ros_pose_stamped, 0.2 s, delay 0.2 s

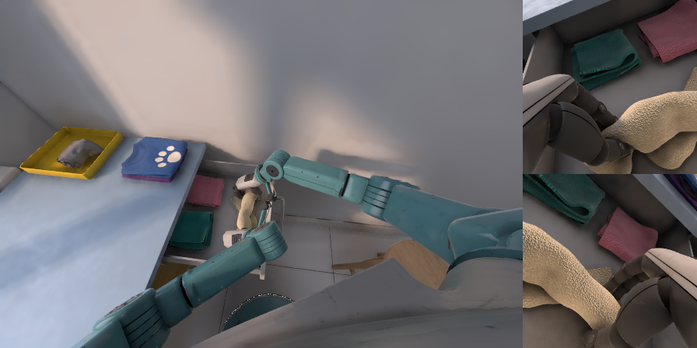R 521 -101 613, -7 -4 -100, 57 82 -7, 54, tips 15 12 124, 21 82 126, 4 81 125. L 389 -32 617, 28 -23 -93, -25 -96 16, 6, tips 16 -30 126, 23 -50 126, 5 -51 127. Base. Head -20 54. Camera 181 -25 1247, 55 -20 -81, -34 -94 0
right_pose: {position: {x: 0.5207, y: -0.1007, z: 0.6135}, orientation: {x: -0.299, y: -0.953, z: 0.029, w: 0.025}}
right_gripper: {position: 0.0538}
right_thumb: {thumb_x: 0.0150, thumb_y: 0.0124, thumb_z: 0.1244}
right_index: {index_x: 0.0209, index_y: 0.0815, index_z: 0.1256}
right_middle: {middle_x: 0.0042, middle_y: 0.0808, middle_z: 0.1252}
left_pose: {position: {x: 0.3890, y: -0.0319, z: 0.6174}, orientation: {x: 0.977, y: -0.111, z: 0.156, w: 0.098}}
left_gripper: {position: 0.0056}
left_thumb: {thumb_x: 0.0155, thumb_y: -0.0299, thumb_z: 0.1257}
left_index: {index_x: 0.0227, index_y: -0.0500, index_z: 0.1256}
left_middle: {middle_x: 0.0045, middle_y: -0.0510, middle_z: 0.1265}
base: {forward: 0.0000, left: 0.0000, turn_left: 0.000}
head: {pan: -0.351, tilt: 0.951}

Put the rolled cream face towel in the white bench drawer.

right_pose: {position: {x: 0.5208, y: -0.1009, z: 0.6134}, orientation: {x: -0.299, y: -0.953, z: 0.029, w: 0.025}}
right_gripper: {position: 0.0401}
right_thumb: {thumb_x: 0.0151, thumb_y: 0.0186, thumb_z: 0.1244}
right_index: {index_x: 0.0209, index_y: 0.0723, index_z: 0.1257}
right_middle: {middle_x: 0.0042, middle_y: 0.0725, middle_z: 0.1252}
left_pose: {position: {x: 0.3890, y: -0.0319, z: 0.6173}, orientation: {x: 0.977, y: -0.112, z: 0.156, w: 0.098}}
left_gripper: {position: 0.0000}
left_thumb: {thumb_x: 0.0161, thumb_y: -0.0480, thumb_z: 0.1207}
left_index: {index_x: 0.0204, index_y: -0.0397, index_z: 0.1218}
left_middle: {middle_x: 0.0048, middle_y: -0.0445, middle_z: 0.1234}
